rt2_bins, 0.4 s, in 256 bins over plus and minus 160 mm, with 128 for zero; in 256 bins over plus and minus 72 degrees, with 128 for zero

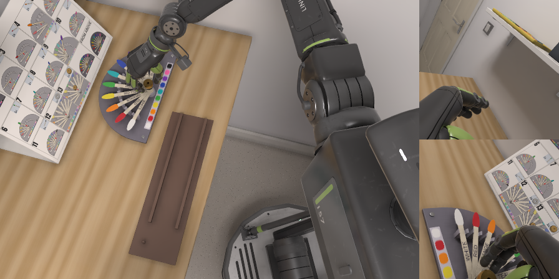R 384 -520 64, -2 0 -100, 97 24 -2, 31, tips 15 24 124, 24 70 125, 6 70 126, -10 40 66, -21 39 59. L 492 130 412, 70 -62 -35, -65 -76 3, 96, tips 15 12 123, 21 -106 124, 4 -106 125, -13 -107 122, -28 -104 102. Base. Camera 309 59 1035, -6 -37 -93, -98 18 -1

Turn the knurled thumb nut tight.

0 128 128 128 129 127 176 174 128 128 128 128 128 128 128 128 128 128 128 128 128 128 128 128 128 128 128 128 128 0 128 128 128 128 128 128 128 128 128 128 128 128 128 128 128 128 128 128
